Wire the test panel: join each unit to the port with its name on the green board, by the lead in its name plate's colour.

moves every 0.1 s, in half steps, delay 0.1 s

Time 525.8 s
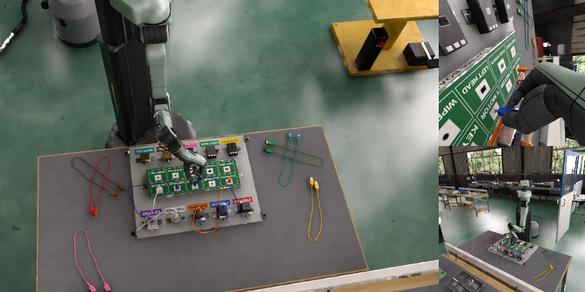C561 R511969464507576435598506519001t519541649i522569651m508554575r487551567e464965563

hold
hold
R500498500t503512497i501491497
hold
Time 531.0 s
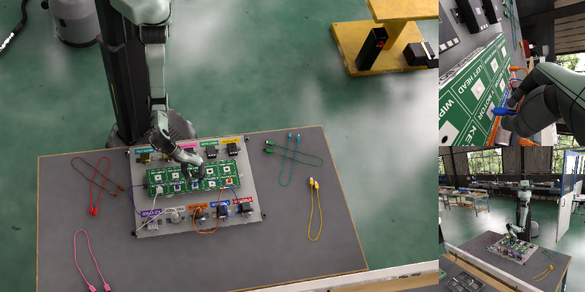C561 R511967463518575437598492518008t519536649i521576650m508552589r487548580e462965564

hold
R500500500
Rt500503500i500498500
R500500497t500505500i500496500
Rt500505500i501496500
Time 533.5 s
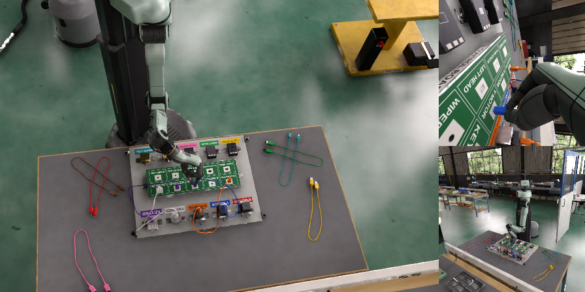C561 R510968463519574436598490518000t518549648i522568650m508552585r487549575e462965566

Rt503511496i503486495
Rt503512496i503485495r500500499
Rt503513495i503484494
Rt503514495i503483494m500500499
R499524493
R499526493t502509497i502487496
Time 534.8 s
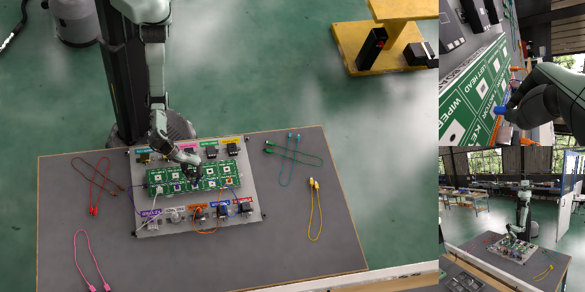C561 R509968463520574436598490519000t518550648i521569651m508552585r487549575e462965566

R499512493t502499499i501495498m500500501r500500502
R499502493t502488501i500506499m499500503r500499504
R499502493t501482501i498512499m499500504r500499504
R497502494t501482501i499512500
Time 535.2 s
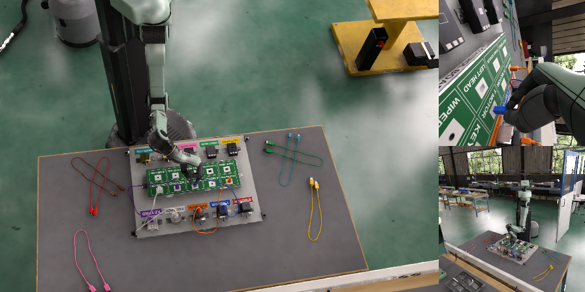C561 R509968463519575437598490518000t519547647i522570650m508552587r487549577e462965565

Rt500491500i499509500
Rt500497500i499503500
Ri499500500
hold
R503500500
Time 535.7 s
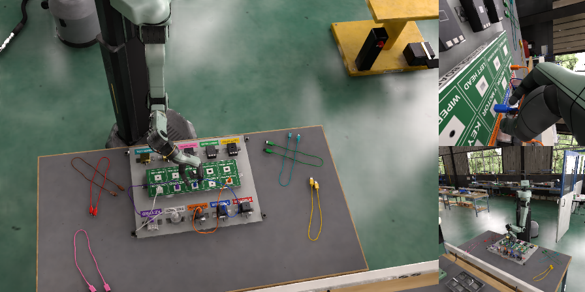C561 R509968462519575437598491518017t520531648i520582650m508552590r487548579e462965565

R507498501
R510498504
hold
hold
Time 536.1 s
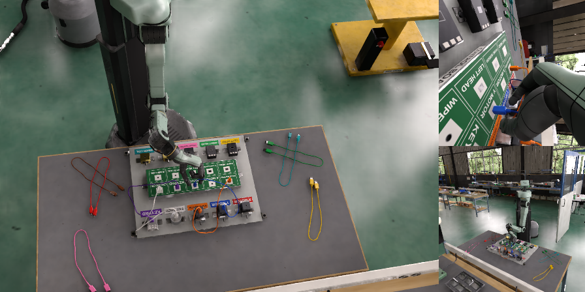C561 R510968463519575437598491518017t519531648i520581650m508552589r487548579e462965565

Ri500501500
Rt500504500i500497500
Ri500496500
Rt500504500
Rt500504500i501496500
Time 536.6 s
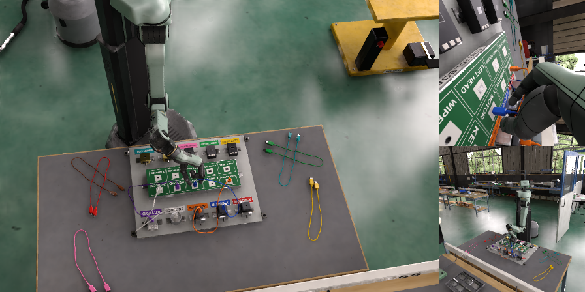C561 R510968463519575437598491518013t520534648i520580650m508552589r487548579e462965565

Ri501496500
Rt500503500i500496500
Rt500503500i500496500
Rt500503500i500496500
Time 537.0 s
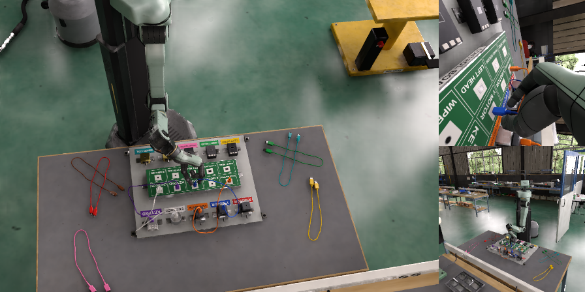C561 R510968463519575437598491518007t520538648i521575650m508552589r487548579e462965565

Rt500504500i501496500
Rt500504500i501496500
Ri500496500
Ri500496500
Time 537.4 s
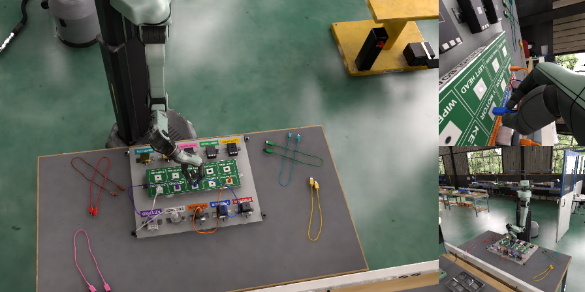C561 R510968463519575437598491518001t520541649i522571650m507552589r487548579e462965565

Rt500499500
Rt500504499i501497499m500500499
R499500499t500507498i501495498m501500496r500500497
Rr500500496
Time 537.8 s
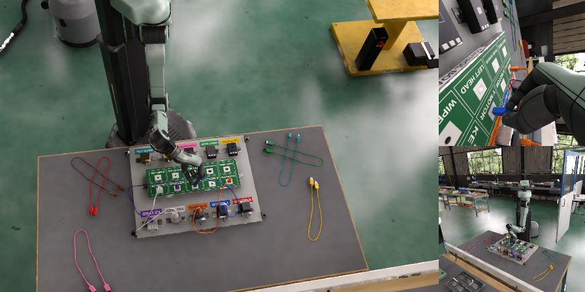C561 R510968463519575437598491518000t519543648i522567650m508552589r487548579e462965565

Ri501495499m500500496
Rt501505499i501494498m500500496r500500496
Ri501495498m500500496
R500502500m500500496r500500497
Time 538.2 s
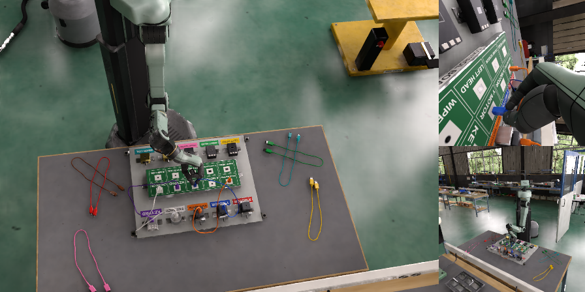C561 R510968463519575437598491518000t519545648i522567650m508553583r487548574e462965565

Ri501494498m500500496r500501497
hold
R500502500t501505498m500501497r500501498
Rt501504499i501495499m500501499r500502499
Rm500500502r500501501
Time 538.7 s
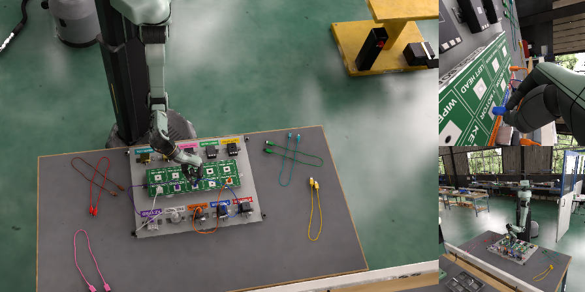C561 R510968463519575437598491518000t519545648i522567650m508553578r487549570e462965565

R499504501m500499505r500500503
R499508501t501505499i500494498m500499505r500499504
R499510499m500500504r500499504
R499514499m500500503
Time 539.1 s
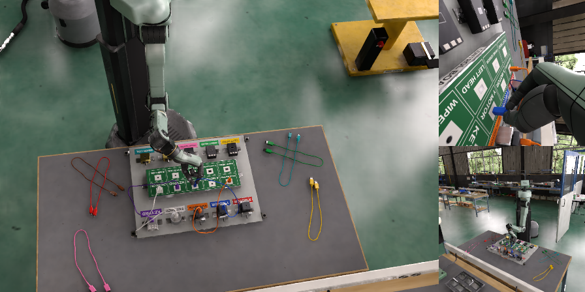C561 R510968463519575436598491518000t519546648i522567650m508552582r487550573e462965565

R497518497
R496520499r500500501
R497524497m500500501
R496526496
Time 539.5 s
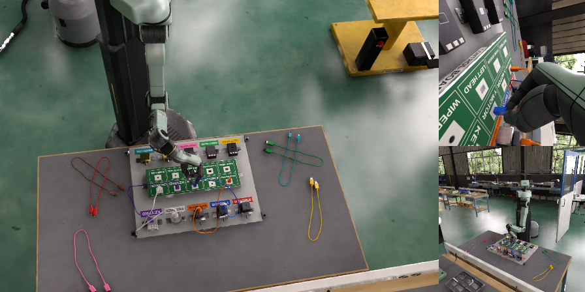C561 R510969463519574436598490518000t518547648i522568650m508552585r487549576e462965566

R497526497
R497526497
R497526494
R496526493
R499526493
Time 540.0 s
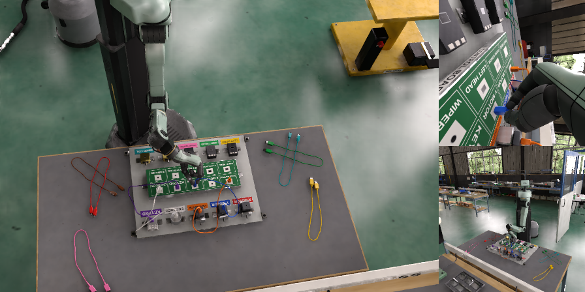C561 R510969463520574436598490518000t517547648i521569650m508552586r487549576e462965566

R501526493
R500526494
R499526496
hold
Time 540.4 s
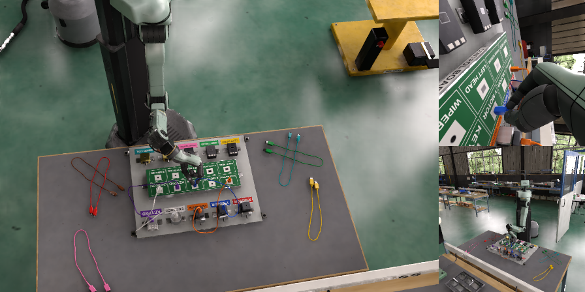C561 R510969463520574436598490518000t517547648i521569650m508552586r487549576e462965566

R497526494
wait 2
R499514496
R499504496t502498500i500497499m500500501r500499501
R499504496t502489501i499506500m500500503r500499503
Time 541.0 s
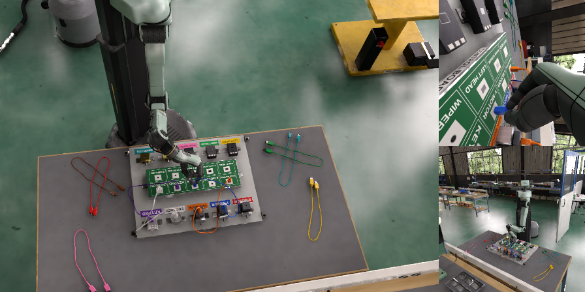C561 R510969463519574436598490518000t518548648i521569650m508552586r487549576e462965566

Rt502485501i499511500r500499503
Rt501487501i499512500m500500502
Ri499508499m500500501r500500501
Ri500503500
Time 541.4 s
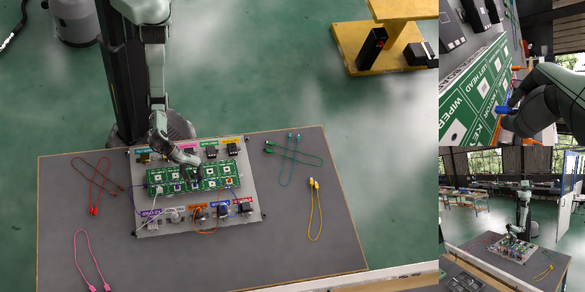C561 R509969463519575437598491518012t520534649i521578650m508552589r487548579e462965565

hold
Ri500499500
hold
R500498503
R499492510
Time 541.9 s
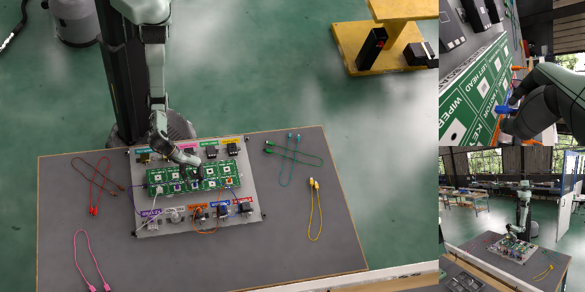C561 R509969463519575437598491518016t520531649i521581650m508552589r487548579e462965565

R497484520
R494478531
R493472538
R493468541
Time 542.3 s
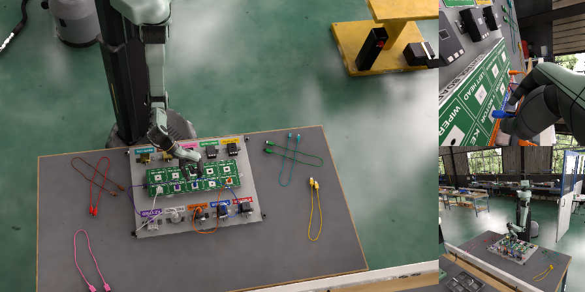C561 R508965468519575437598491518016t520531649i521581650m508552589r487548579e461966568

R493466541
R493466541
R493466538
R493468535
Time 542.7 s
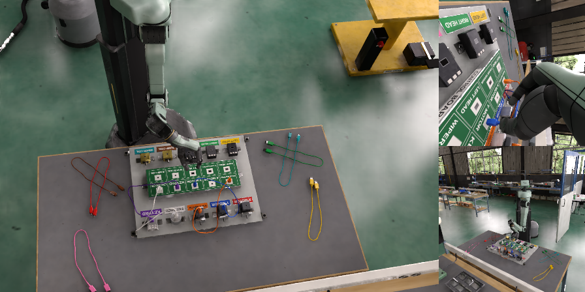C561 R507957478518575436598491518016t520531649i521581650m508552589r487548579e461967572

R496472530
R499480521
R497490511
R499498504
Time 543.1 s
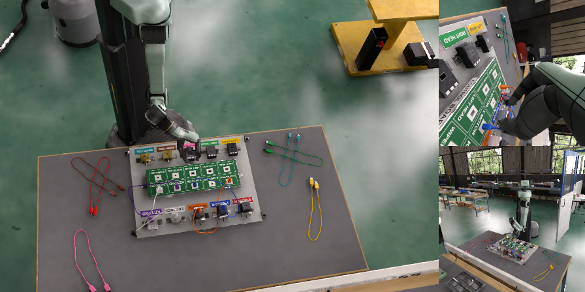C561 R506952483519575436598491518016t520531649i521581650m508552589r487548579e461967573

hold
hold
R494488497503504500500t500503500i500498500
R486476491507512499500t500505499i500496499
R475466486516522496500t501516496i502486497m500500497r500501498
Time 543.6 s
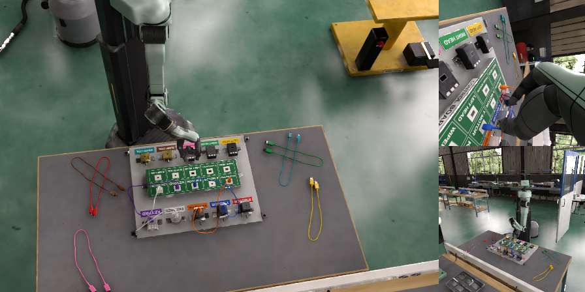C561 R505951484518576437598491517015t520532649i521580650m508552589r487548579e461967572

R466460480523532492500t500501500i500499500m499500500r500500501
R456464476527540490500t500506499i500495499m500500499r500500499
R451472473528546489500t499492502i499506502m500500502r500500501
R448478470527548487500
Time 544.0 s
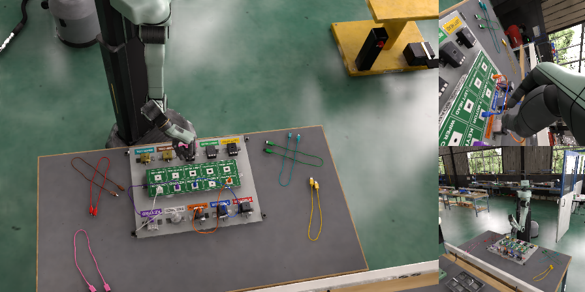C561 R497943480509584447598485492004t520540648i521574649m508552588r487548579e460964561

R445480470524548487500
R444484472524548487500
R442488470523548486500
R439492470520548486500
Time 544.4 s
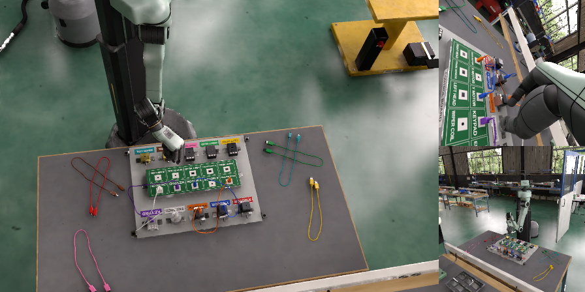C561 R485939474501593463586480453012t519534649i521577650m508552590r487549579e457961553

R439492470520548486500
R438494472518550485500
R436498470516550484500
R436500470513550484500
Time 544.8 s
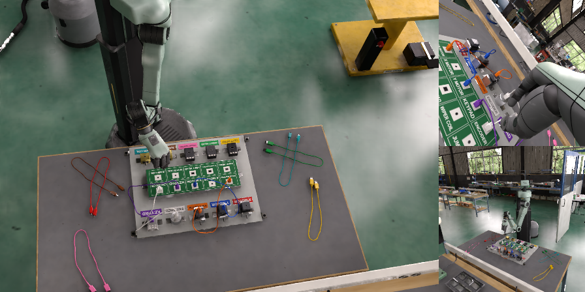C561 R471938468502598479560481422012t519534649i521578650m508552590r487549579e454959547

R435502471513552484500
R434504473510552484500
R434506473507552484500
R434508473506552483500
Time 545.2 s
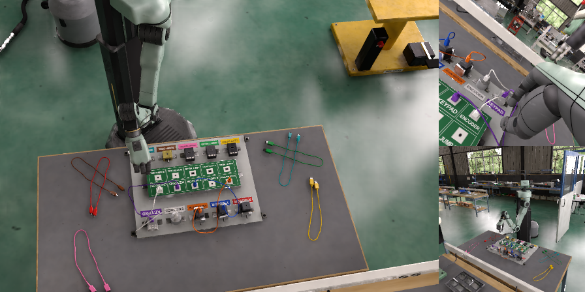C561 R456938462509599487522485404012t519534649i521578650m508552590r487549579e450957544

R434510473504552484500
R434514473501552484500
R435518474500552483500
R434520476499554484500
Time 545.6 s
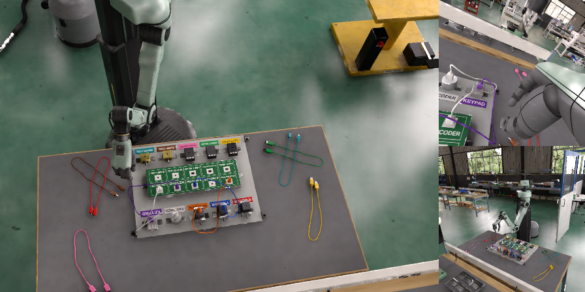C561 R442940455517597485481489403012t519534649i521578650m508552590r487549579e447957544

R434522476496554484500
R435526477494552486500
R436532479492552486500
R439536479487552487500
